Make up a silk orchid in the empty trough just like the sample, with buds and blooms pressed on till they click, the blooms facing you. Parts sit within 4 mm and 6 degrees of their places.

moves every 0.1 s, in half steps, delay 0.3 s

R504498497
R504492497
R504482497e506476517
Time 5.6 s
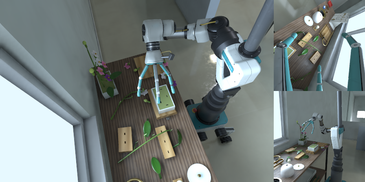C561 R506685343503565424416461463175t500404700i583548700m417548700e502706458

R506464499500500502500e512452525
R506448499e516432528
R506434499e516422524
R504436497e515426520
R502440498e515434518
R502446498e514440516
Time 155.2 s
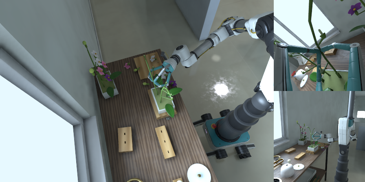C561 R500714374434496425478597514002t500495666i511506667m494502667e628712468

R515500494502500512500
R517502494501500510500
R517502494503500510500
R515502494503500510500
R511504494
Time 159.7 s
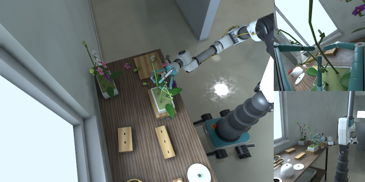C561 R505719373436488425465592515032t500478667i519511667m481512668e636721459

R552480539
R543482532
R531486522
hold
hold
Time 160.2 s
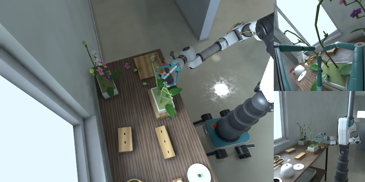C561 R513717379436488425465592515030t500479667i518511667m482511668e645717462

hold
R502498498
hold
R502496500
R507482521
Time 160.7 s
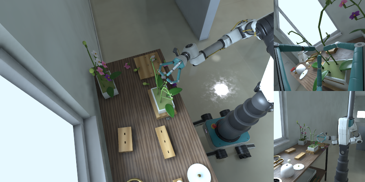C561 R516716382436488425465592515030t500479667i518511667m482511668e649715463

R515462548
R519452564e524450539
R519454562e523452535
R512466541e516468524
R507480519e509484509
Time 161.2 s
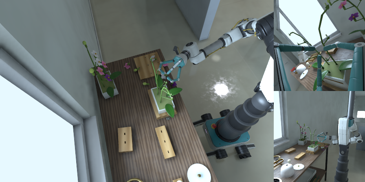C561 R517713386436488425464592515030t500479667i518511667m482511668e650713465

Re502496502
hold
hold
Rt500498502i502501502m499501502
Rt500485515i512507515m488507515
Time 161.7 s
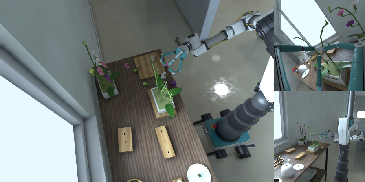C561 R520707394436488424465592515030t500479667i518511667m482511668e654706470

Rt500459529i534520529m466519529
Rt500443528i552530528m448530528
Rt500446515i544525516m456525516
Ri529516504m470517503
Rt500486499i513507499m487508499
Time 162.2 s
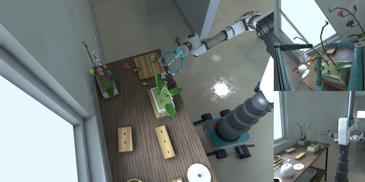C561 R520707394436487424464592515065t500460685i533519684m467519685e654706470

hold
Rt500498500
Ri501501500 B501498500
B503491500
B506479500
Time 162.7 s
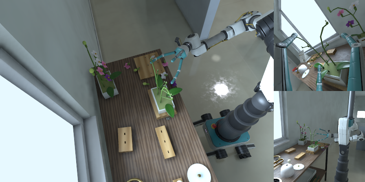C561 R520707394436487424464592515175t500405699i583548699m417548700e654706470

B510466500
R497502510498500500500 B513455500
B515448500
B517444500
B518443500
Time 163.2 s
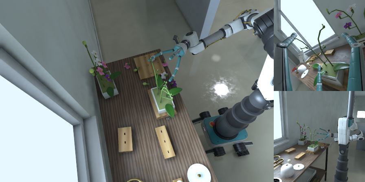C561 R516707400436488424464592516175t500404700i584549699m417548699e650706477

B517445500
B515449500
B514455500
B511464500
B508476500
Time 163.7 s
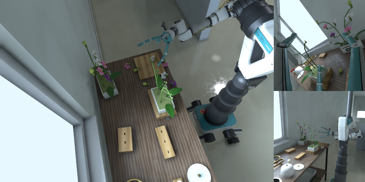C561 R501707431436487425464592514175t500404700i584549699m417548699e635706505

B504488501
hold
hold
hold
hold
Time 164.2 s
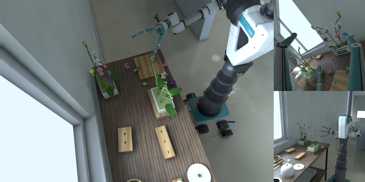C561 R493707447436487424464592514175t500404700i584549699m417548699e627706521

hold
hold
R501500504
hold
hold
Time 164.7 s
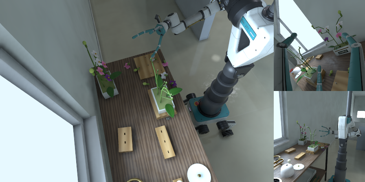C561 R493707445436487424464592515175t500404700i584549699m417548699e627706521

hold
R482532503503506477500t500503500i497498500m503498500
R463566507507512452500t500509500i492495500m508495500
R447592512509518436500t500512500i490494500m510494500
R441600512509520432500t500511500i490494500m510494500
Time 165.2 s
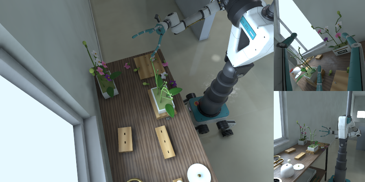C561 R493707446436487424464592515175t500404700i584549699m417548699e627706521

R441602510508524430500t500511500i490494500m510494500
R439602509511528432500t500511500i490494500m510494500
R441600508511532434500t500511500i490494500m510494500
R441598510511536436500t500511500i490494500m510494500e371430530
R447590512510534444500t500511500i490494500m510494500
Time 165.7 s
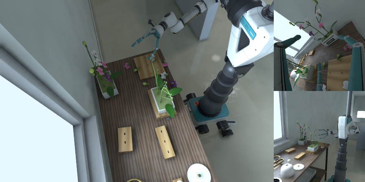C561 R482727449429518432506598520148t500420700i570540700m431540700e615695532

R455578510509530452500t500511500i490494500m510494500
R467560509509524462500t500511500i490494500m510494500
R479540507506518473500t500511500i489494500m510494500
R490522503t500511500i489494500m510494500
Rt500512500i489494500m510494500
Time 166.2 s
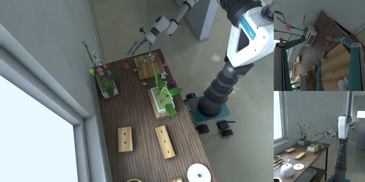C561 R470750452431553450551584519110t500438700i553531700m447531700e590683537

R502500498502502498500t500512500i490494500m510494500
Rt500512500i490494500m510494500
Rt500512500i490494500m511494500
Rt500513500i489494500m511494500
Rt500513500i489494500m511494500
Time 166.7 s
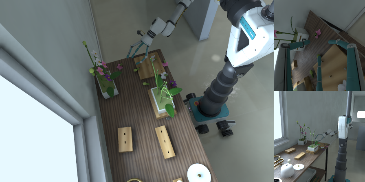C561 R467756453434562457562577516073t500457700i537521700m463521700e583682536

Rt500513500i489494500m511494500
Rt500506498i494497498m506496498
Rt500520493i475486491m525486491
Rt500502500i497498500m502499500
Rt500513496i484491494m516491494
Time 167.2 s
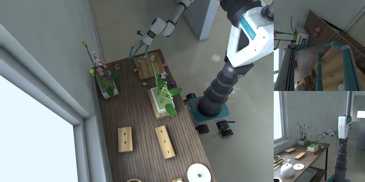C561 R467756453434562458562577516034t500477700i521512700m479512700e583682536

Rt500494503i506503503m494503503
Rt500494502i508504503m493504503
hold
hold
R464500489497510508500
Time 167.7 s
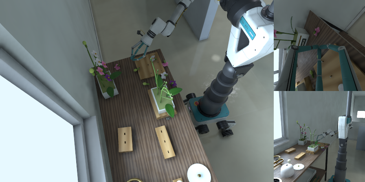C561 R467756453434562458562577516001t500491696i505503695m495503695e583682536

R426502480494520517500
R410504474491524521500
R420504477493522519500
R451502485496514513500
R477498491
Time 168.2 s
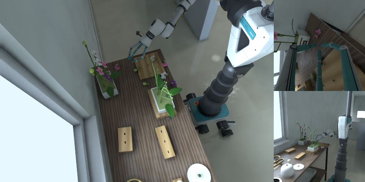C561 R462756452430559460560579512023t500482699i516509699m485509699e583689533

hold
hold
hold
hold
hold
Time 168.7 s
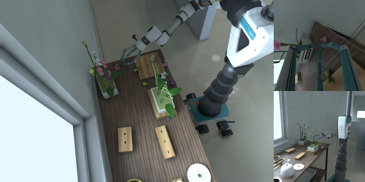C561 R450756450422552465554584504023t500482699i516509699m485509699e582704523

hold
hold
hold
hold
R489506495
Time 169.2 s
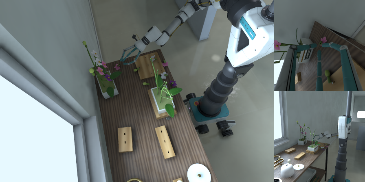C561 R450756450422551465554584504023t500482699i516509699m485509699e582704523

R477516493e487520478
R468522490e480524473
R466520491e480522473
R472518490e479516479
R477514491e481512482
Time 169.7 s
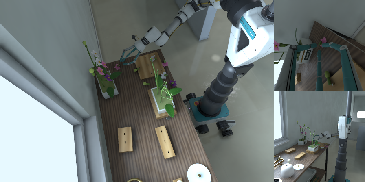C561 R448758449422551465554584504023t500482699i516509699m485509699e581706522

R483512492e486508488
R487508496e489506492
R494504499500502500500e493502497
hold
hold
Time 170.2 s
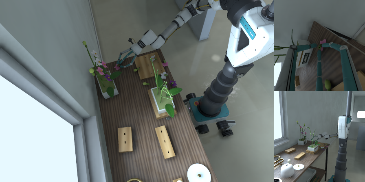C561 R442762448422551465554584504023t500482699i516509699m485509699e577710517

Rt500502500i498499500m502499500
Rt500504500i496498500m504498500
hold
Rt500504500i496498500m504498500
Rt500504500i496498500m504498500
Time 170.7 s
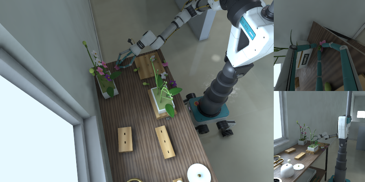C561 R441763448421551466554584503022t500483699i515508699m485509699e576710516

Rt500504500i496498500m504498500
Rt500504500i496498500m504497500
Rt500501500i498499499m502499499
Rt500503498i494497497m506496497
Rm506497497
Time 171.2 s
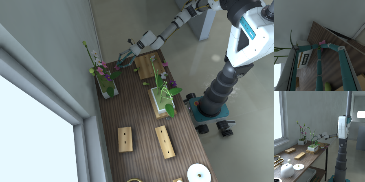C561 R441763448421551466554584503010t500489699i510506700m490506700e576710516

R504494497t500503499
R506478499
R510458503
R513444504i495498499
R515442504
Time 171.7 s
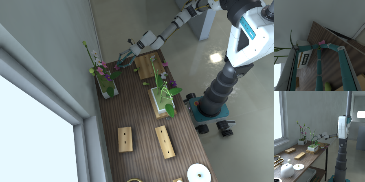C561 R441763448421551466554584503008t500490699i509505699m491505699e576710516

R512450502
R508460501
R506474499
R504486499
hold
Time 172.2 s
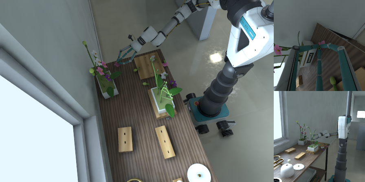C561 R443754449421551466554584503008t500490699i509505700m491505699e576704521

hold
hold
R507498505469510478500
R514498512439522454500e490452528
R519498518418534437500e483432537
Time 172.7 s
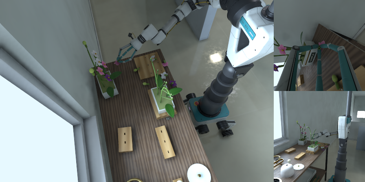C561 R444751449421551466554584503008t500490699i509505700m491505699e576702523

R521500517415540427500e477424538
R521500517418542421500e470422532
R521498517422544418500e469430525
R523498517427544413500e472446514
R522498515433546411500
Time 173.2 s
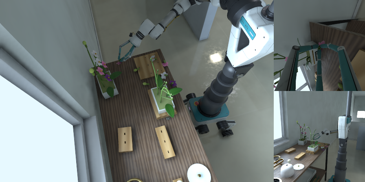C561 R447752451432558456573558464008t500490699i509505700m491505699e574694528

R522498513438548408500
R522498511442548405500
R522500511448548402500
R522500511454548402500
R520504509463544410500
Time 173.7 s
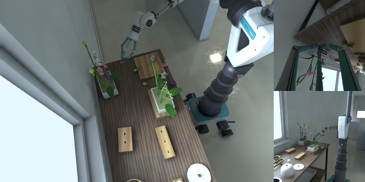C561 R451753454454567441565481427008t500490699i509505700m491505699e568683531

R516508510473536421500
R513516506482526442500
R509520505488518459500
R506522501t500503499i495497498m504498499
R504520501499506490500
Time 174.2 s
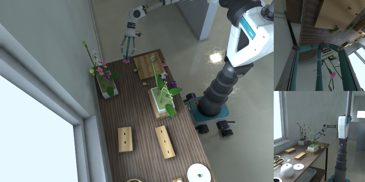C561 R457754457478569431507430429008t500490699i509505700m491505699e561685526

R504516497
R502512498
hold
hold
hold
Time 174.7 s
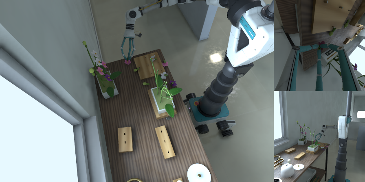C561 R458759457485568428488427433008t500490699i509505699m491505700e558688523

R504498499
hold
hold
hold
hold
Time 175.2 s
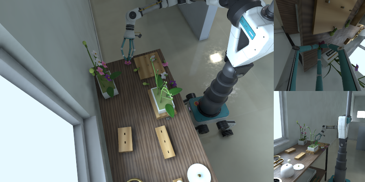C561 R458760457485568429488427433008t500490699i509505699m491505700e558688523

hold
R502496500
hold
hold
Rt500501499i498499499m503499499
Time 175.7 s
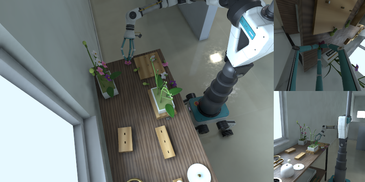C561 R458760457485568429488427433008t500490699i509505699m491505700e558688523

Rt500501500i500500501m500500501
Rt500499500i501501500m499500500
Rt500498500i501501500m498501500
Rt500497500i502501499m498501499
Rt500497500i503501500m497502500
